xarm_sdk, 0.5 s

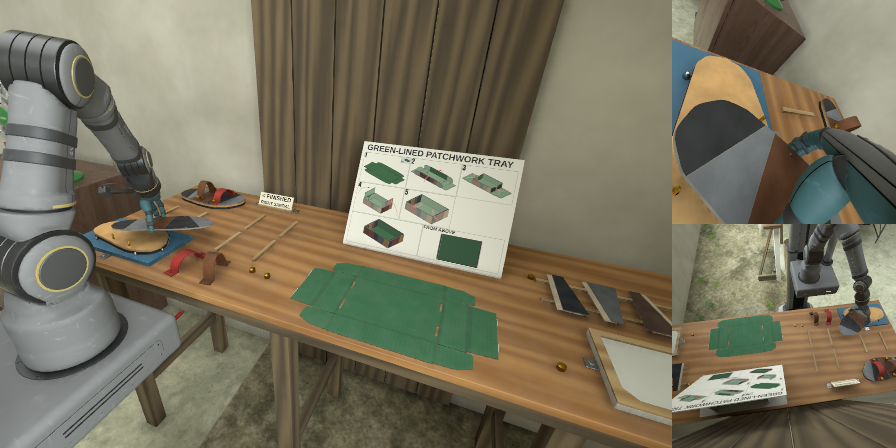R 421 209 58, -7 -10 -99, 79 60 -12, 81, tips 12 -19 98, 18 95 101, 3 98 101. Base. Camera -168 -533 486, 84 31 -45, 36 -93 3
arm.set_servo_cartesian([421.5, 208.8, 57.7, -173.3, 2.4, 127.7])
arm.set_gripper_position(850)
arm.move_thumb(12.3, -19.1, 98.4)
arm.move_index(18.0, 94.8, 101.0)
arm.move_middle(3.4, 97.5, 101.5)
base.move(0.0, 0.0, 0.0)

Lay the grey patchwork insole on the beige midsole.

arm.set_servo_cartesian([403.3, 277.3, 60.8, -179.4, 5.2, 92.8])
arm.move_thumb(11.5, -10.1, 101.4)
arm.move_index(18.4, 85.9, 104.0)
arm.move_middle(3.3, 89.6, 103.3)
